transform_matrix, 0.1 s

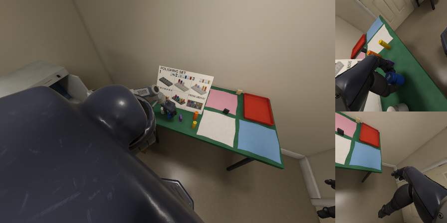R 461 -239 310, 0 0 -100, 100 0 0, 96, tips 15 -12 123, 21 106 124, 4 106 125, -13 107 122, -28 104 102. L 400 443 60, 12 7 -99, -50 86 0, 27, tips 15 -25 124, 24 -67 126, 6 -66 125, -10 -42 56, -22 -42 51. Base. Head 52 52. Camera 79 60 738, 38 48 -79, 79 -62 0
right matrix: 0.000 1.000 -0.002 0.461 1.000 0.000 0.001 -0.239 0.001 -0.002 -1.000 0.310; gripper: 0.096; thumb: 0.015 -0.012 0.123; index: 0.021 0.106 0.124; middle: 0.004 0.106 0.125; ring: -0.013 0.107 0.122; little: -0.028 0.104 0.102
left matrix: -0.856 -0.503 0.121 0.400 -0.498 0.864 0.070 0.443 -0.140 0.000 -0.990 0.060; gripper: 0.027; thumb: 0.015 -0.025 0.124; index: 0.024 -0.067 0.126; middle: 0.006 -0.066 0.125; ring: -0.010 -0.042 0.056; little: -0.022 -0.042 0.051
base: 0.000 0.000 0.000
head: 0.906 0.909

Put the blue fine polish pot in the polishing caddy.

left matrix: -0.856 -0.503 0.121 0.400 -0.498 0.864 0.070 0.442 -0.140 -0.001 -0.990 0.066; gripper: 0.012; thumb: 0.017 -0.043 0.120; index: 0.022 -0.056 0.123; middle: 0.006 -0.059 0.123; little: -0.021 -0.041 0.052
